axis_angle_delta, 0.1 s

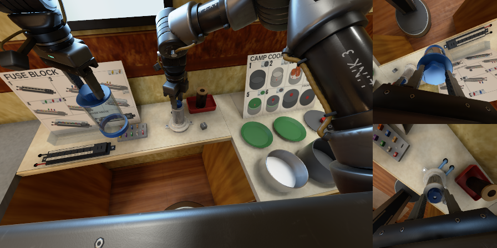R 545 -2 163, -1 -1 -100, 88 -47 0, 43. L 436 226 337, 0 0 -100, 47 88 0, 51. Base. Head -5 54. Camera 123 -6 593, 58 -5 -81, -8 -100 0

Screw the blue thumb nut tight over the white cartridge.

right position: 0.0 0.0 0.0; rotation: 0.00 0.00 1.00 26.5
left position: 0.0 0.0 0.1; gripper: 3.9
base: 0.0 0.0 0.0
